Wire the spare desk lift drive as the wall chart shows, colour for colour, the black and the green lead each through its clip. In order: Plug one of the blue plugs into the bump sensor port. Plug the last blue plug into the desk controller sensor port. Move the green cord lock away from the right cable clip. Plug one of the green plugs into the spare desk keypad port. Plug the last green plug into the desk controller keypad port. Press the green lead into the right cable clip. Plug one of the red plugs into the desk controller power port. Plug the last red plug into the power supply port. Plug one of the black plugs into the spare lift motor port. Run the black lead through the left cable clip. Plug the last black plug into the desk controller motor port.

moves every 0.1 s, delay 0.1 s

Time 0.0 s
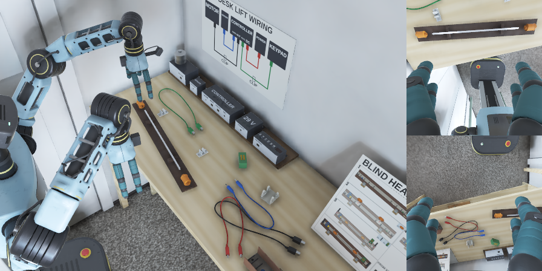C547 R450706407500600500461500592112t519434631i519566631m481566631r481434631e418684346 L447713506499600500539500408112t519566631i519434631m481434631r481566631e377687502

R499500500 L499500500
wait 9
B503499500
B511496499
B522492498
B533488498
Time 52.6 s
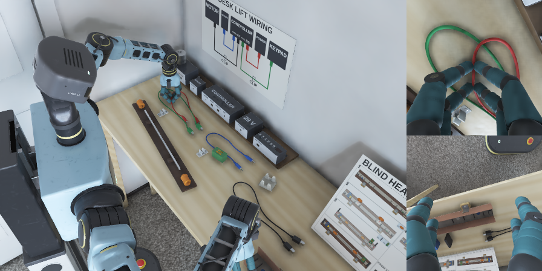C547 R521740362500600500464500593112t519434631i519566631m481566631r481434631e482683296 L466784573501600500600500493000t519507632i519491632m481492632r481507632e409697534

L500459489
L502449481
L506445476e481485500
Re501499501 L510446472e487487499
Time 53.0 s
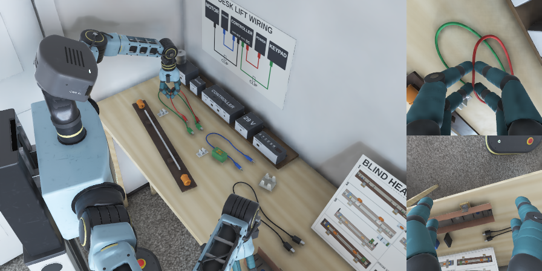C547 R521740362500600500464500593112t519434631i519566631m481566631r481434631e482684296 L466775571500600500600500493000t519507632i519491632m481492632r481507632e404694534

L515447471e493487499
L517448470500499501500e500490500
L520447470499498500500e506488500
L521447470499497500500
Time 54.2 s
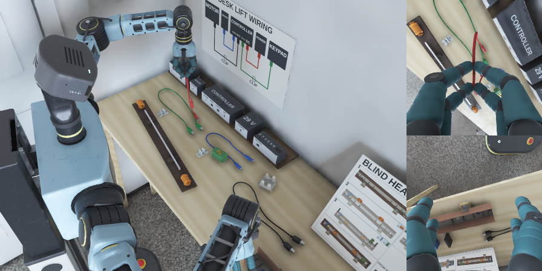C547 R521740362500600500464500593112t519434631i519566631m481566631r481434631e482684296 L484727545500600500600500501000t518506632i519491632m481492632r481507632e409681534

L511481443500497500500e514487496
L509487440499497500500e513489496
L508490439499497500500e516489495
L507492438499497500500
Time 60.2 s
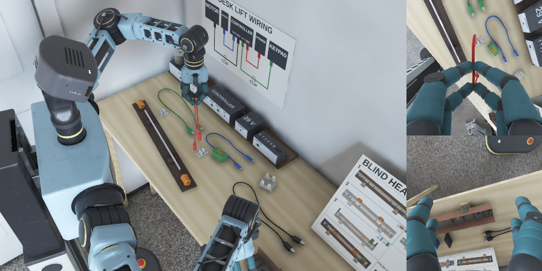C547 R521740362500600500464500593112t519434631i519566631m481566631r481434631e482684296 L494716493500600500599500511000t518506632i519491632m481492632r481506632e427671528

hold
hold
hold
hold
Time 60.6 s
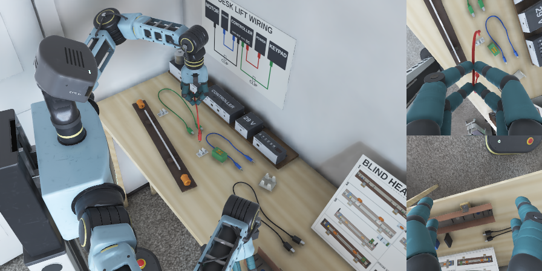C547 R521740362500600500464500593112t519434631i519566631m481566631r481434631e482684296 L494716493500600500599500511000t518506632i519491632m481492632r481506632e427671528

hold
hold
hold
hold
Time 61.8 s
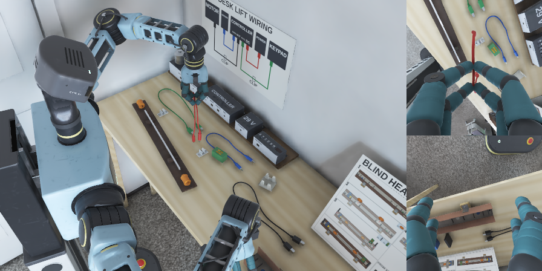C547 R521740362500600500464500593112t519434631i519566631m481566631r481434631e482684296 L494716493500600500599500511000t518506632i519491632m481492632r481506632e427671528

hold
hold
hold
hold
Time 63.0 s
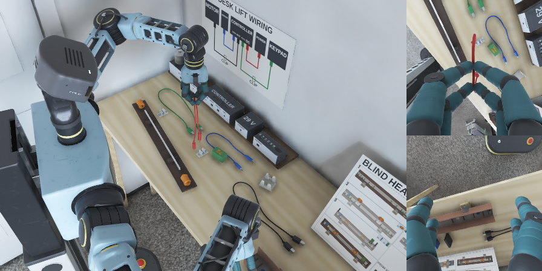C547 R521740362500600500464500593112t519434631i519566631m481566631r481434631e482684296 L494716493500600500599500511000t518506632i519491632m481492632r481506632e427671528

hold
hold
hold
hold
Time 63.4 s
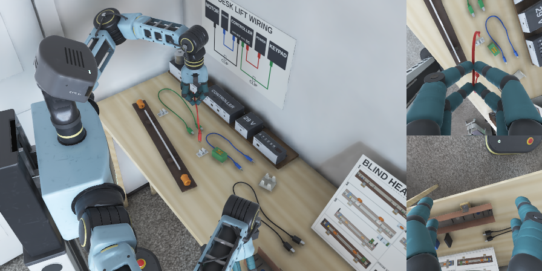C547 R521740362500600500464500593112t519434631i519566631m481566631r481434631e482684296 L494716493500600500599500511000t518506632i519491632m481492632r481506632e427671528

hold
hold
hold
hold
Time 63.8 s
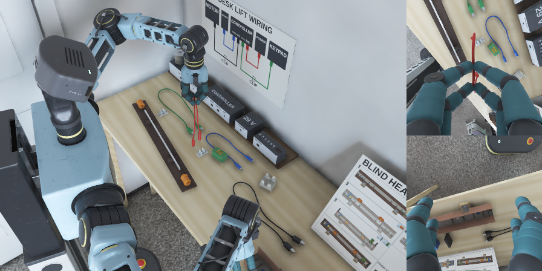C547 R521740362500600500464500593112t519434631i519566631m481566631r481434631e482684296 L494716493500600500599500511000t518506632i519491632m481492632r481506632e427671528

hold
hold
hold
hold
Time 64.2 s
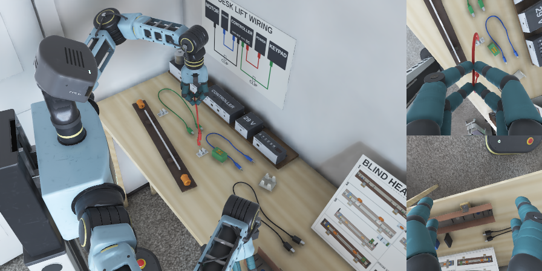C547 R521740362500600500464500593112t519434631i519566631m481566631r481434631e482684296 L494716493500600500599500511000t518506632i519491632m481492632r481506632e427671528

hold
hold
hold
hold
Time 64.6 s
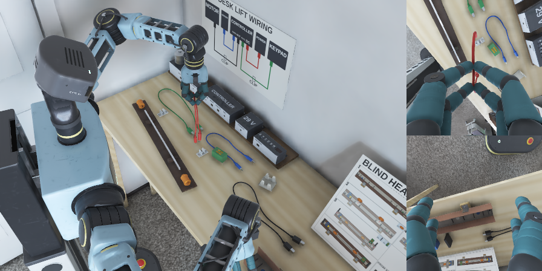C547 R521740362500600500464500593112t519434631i519566631m481566631r481434631e482684296 L494716493500600500599500511000t518506632i519491632m481492632r481506632e427671528

hold
hold
hold
hold
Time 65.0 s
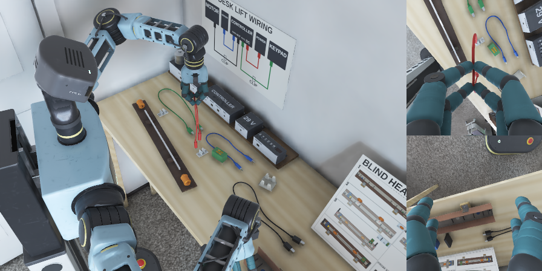C547 R521740362500600500464500593112t519434631i519566631m481566631r481434631e482684296 L494716493500600500599500511000t518506632i519491632m481492632r481506632e427671528

hold
hold
hold
hold
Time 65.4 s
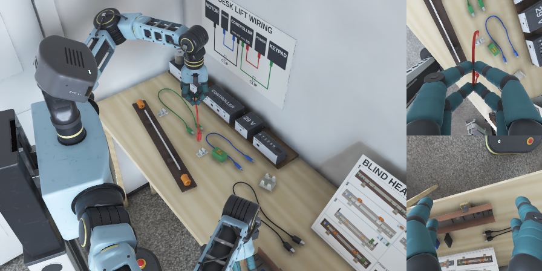C547 R521740362500600500464500593112t519434631i519566631m481566631r481434631e482684296 L494716493500600500599500511000t518506632i519491632m481492632r481506632e427671528

hold
hold
hold
hold
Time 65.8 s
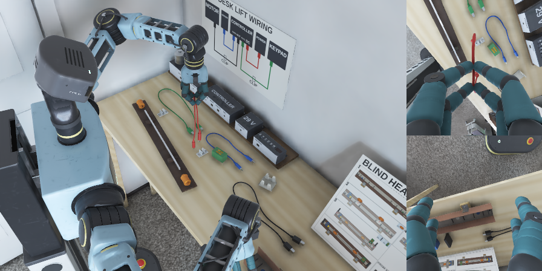C547 R521740362500600500464500593112t519434631i519566631m481566631r481434631e482684296 L494716493500600500599500511000t518506632i519491632m481492632r481506632e427671528

hold
hold
hold
hold
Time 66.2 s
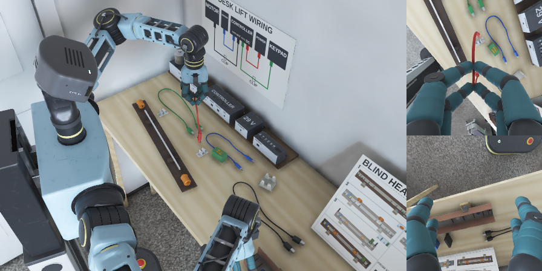C547 R521740362500600500464500593112t519434631i519566631m481566631r481434631e482684296 L494716493500600500599500511000t518506632i519491632m481492632r481506632e427671528

hold
hold
hold
hold
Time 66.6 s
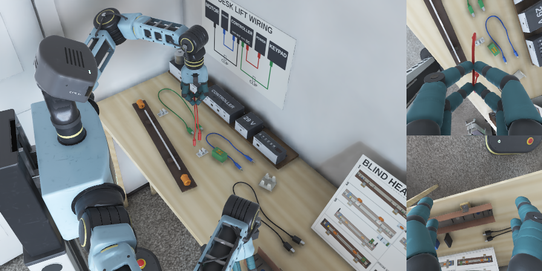C547 R521740362500600500464500593112t519434631i519566631m481566631r481434631e482684296 L494716493500600500599500511000t518506632i519491632m481492632r481506632e427671528

hold
hold
hold
hold
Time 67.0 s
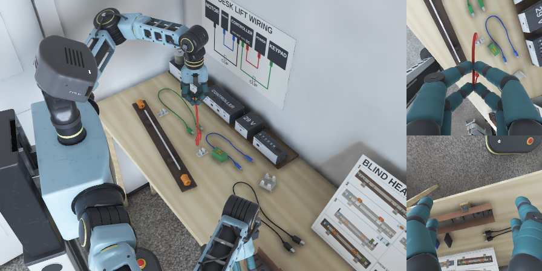C547 R521740362500600500464500593112t519434631i519566631m481566631r481434631e482684296 L494716493500600500599500511000t518506632i519491632m481492632r481506632e427671528

hold
hold
hold
hold
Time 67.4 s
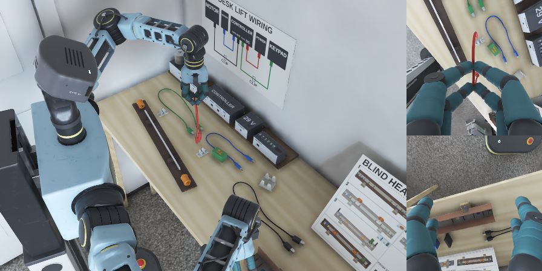C547 R521740362500600500464500593112t519434631i519566631m481566631r481434631e482684296 L494716493500600500599500511000t518506632i519491632m481492632r481506632e427671528

hold
hold
hold
hold
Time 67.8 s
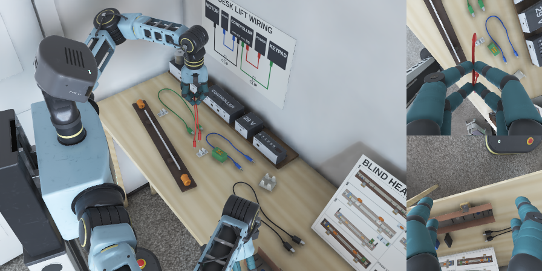C547 R521740362500600500464500593112t519434631i519566631m481566631r481434631e482684296 L494716493500600500599500511000t518506632i519491632m481492632r481506632e427671528

hold
hold
hold
hold
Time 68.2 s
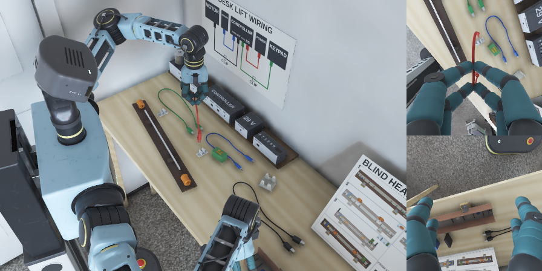C547 R521740362500600500464500593112t519434631i519566631m481566631r481434631e482684296 L494716493500600500599500511000t518506632i519491632m481492632r481506632e427671528

hold
hold
hold
L501500490
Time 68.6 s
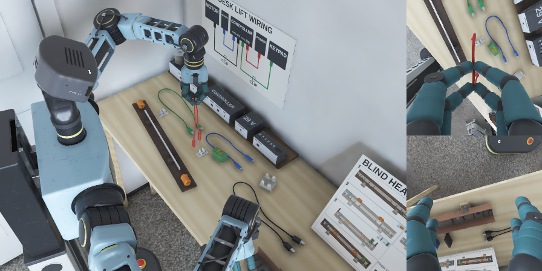C547 R521740362500600500464500593112t519434631i519566631m481566631r481434631e482684296 L494716493500600500599500511000t518506632i519491632m481492632r481506632e427671528

L503501479500499500500e511494494
L505502464500498500500e520490488
L507503452e526488484
L508504445500497500500
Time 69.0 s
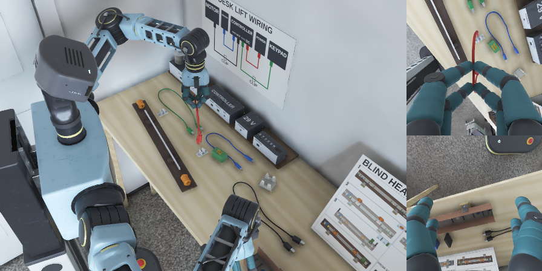C547 R521740362500600500464500593112t519434631i519566631m481566631r481434631e482684296 L495716488500600500599500511000t518506632i519491632m481492632r481506632e429669526

L509504441
L509504441499497499500
L509504440499497499500
L508504440
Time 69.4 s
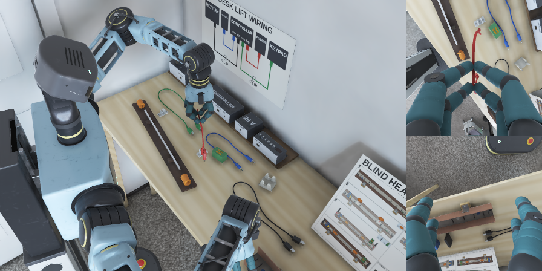C547 R521740362500600500464500593112t519434631i519566631m481566631r481434631e482684296 L498717470500600501599500514000t519506632i519491632m481493632r481506632e440666519

L508504440499497500500
L509504440
L509505440499497500500e532494459
L509507441499497499500
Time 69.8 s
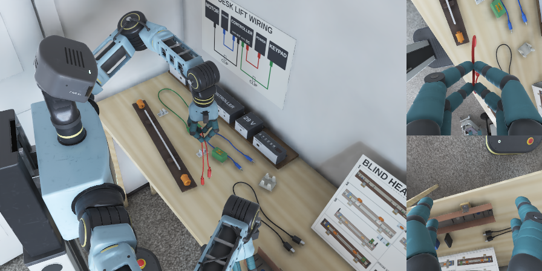C547 R521740362500600500464500593112t519434631i519566631m481566631r481434631e482684296 L501718454500600501599500517000t519506632i519491632m481493632r481506632e451664509

L509512446499497499500
L509524465
L508536488499498499500
L507543512
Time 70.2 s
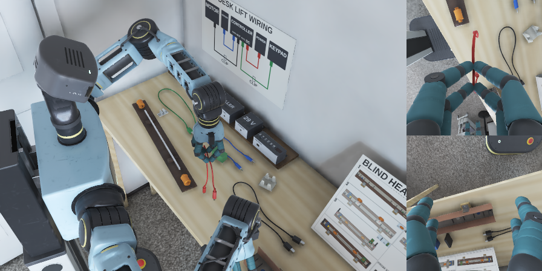C547 R521740362500600500464500593112t519434631i519566631m481566631r481434631e482684296 L505722435499600501598500520000t519506632i519491632m481493632r481506632e460663496

L505546528
L503545537
L502545540
L502544541
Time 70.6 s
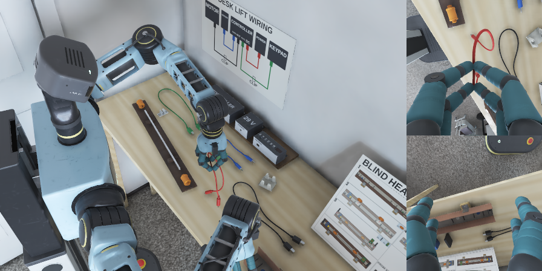C547 R521740362500600500464500593112t519434631i519566631m481566631r481434631e482684296 L507736440500600500598500521000t519506632i519491632m481493632r481506632e460669500

L503544541
L505543542
L505543542
L504542542
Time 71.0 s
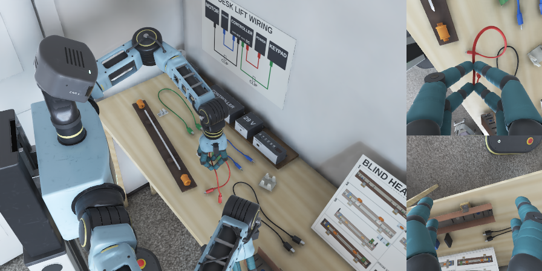C547 R521740362500600500464500593112t519434631i519566631m481566631r481434631e482684296 L508748451500600500598500521000t519506632i519491632m481493632r481506632e458676507

L501541542
L497540540e489515515
L494539539
L492538537
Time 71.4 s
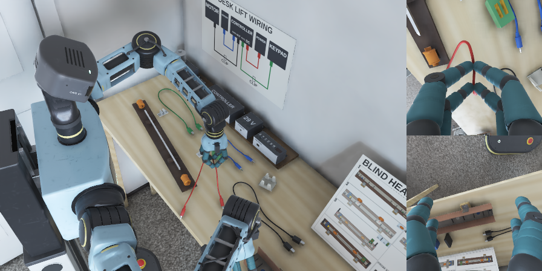C547 R521740362500600500464500593112t519434631i519566631m481566631r481434631e482684296 L510762464500600500598500521000t519506632i519491632m481493632r481506632e454683513

L491538534
L492535525
L495530514
L497524506
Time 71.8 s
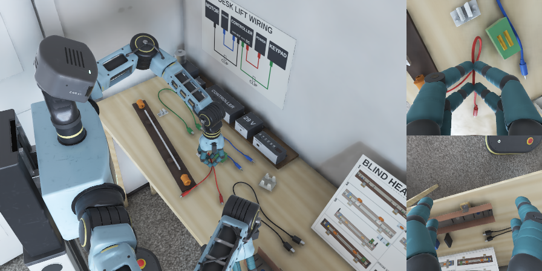C547 R521740362500600500464500593112t519434631i519566631m481566631r481434631e482684296 L507775476500600499598500521000t519506632i519491632m481493632r481506632e451687517

L499518502
L499515501
L499513500
L499509500
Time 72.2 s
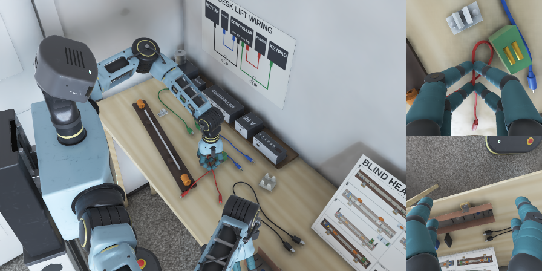C547 R521740362500600500464500593112t519434631i519566631m481566631r481434631e482684296 L507781477500600500598500521000t519506632i519491632m481493632r481506632e451691516

L499505500
hold
hold
hold
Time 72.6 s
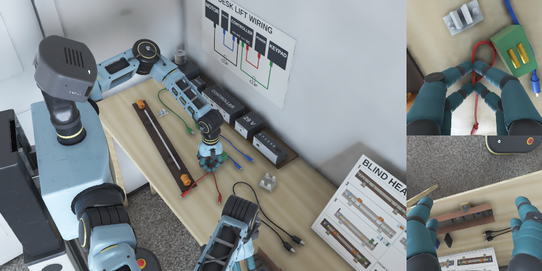C547 R521740362500600500464500593112t519434631i519566631m481566631r481434631e482684296 L507784477500600500598500521000t519506632i519491632m481493631r481506632e452692516

hold
hold
hold
Lt500473483i500538473m500536474r500464473
Lt500483489i500528482m500526483r500474483
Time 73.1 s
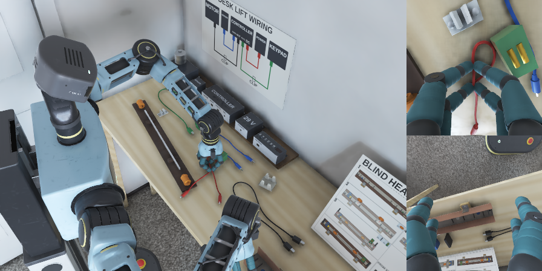C547 R521740362500600500464500593112t519434631i519566631m481566631r481434631e482684296 L507784477500600500598500521000t519506632i519491632m481493631r481506632e452692516

Lt500502496i500505494m500503495r500497495
Lt500514499i500488499m500486499r500514499
Lt500517500i500484500m500484500r500517500
Lt500517501i500482501m500482501r500519501
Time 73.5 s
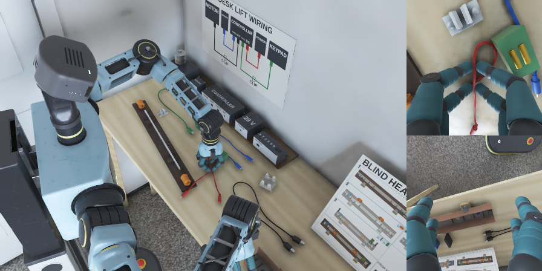C547 R521740362500600500464500593112t519434631i519566631m481566631r481434631e482684296 L507784477500600500598500521009t519513630i519488630m481488630r481512630e452692516

Lt500507501i500491501m500491501r500509501
Lt500501500i500498500m500498500r500503500
L499498500r500499500
L499491500
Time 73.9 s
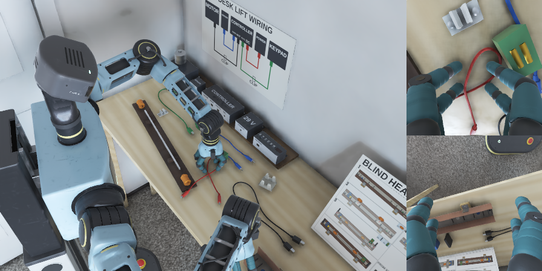C547 R521740362500600500464500593112t519434631i519566631m481566631r481434631e482684296 L507784477500600500598500521032t519524631i519476631m481476631r481524631e452692516

L499481500m500501500
L499466501
L499453501
L499440501
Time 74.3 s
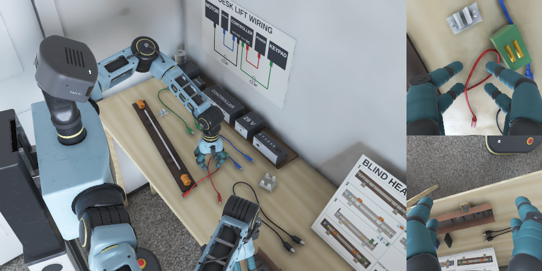C547 R521740362500600500464500593112t519434631i519566631m481566631r481434631e482684296 L507778477500600500598500521031t519523631i519476631m481477631r481524631e451690517

L498433500
L499435500e490470503
L498445500
L499464500
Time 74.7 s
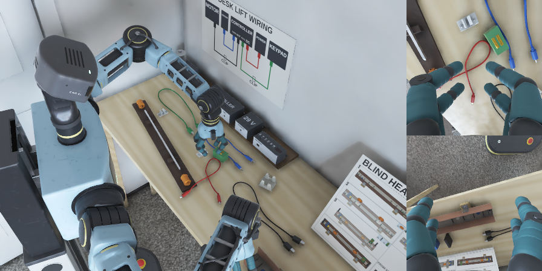C547 R521740362500600500464500593112t519434631i519566631m481566631r481434631e482684296 L507759477501600500598499521031t519523631i519477631m481477631r481524631e447681519

L499480500
hold
hold
hold
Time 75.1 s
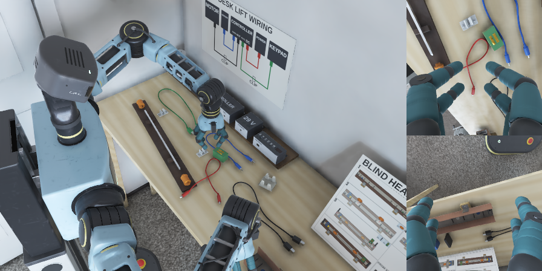C547 R521740362500600500464500593112t519434631i519566631m481566631r481434631e482684296 L507752477500600500598500521031t519523631i519477631m481477631r481524631e445677519

hold
Lt500502501i500498501m500498501r500502501
Lt500512503i500488503m500488503r500512503
Lt500525503i500473503m500472503r500527503
Lt500535500i500463500m500466501r500535500
Lt500531497i500467497m500467497r500532497
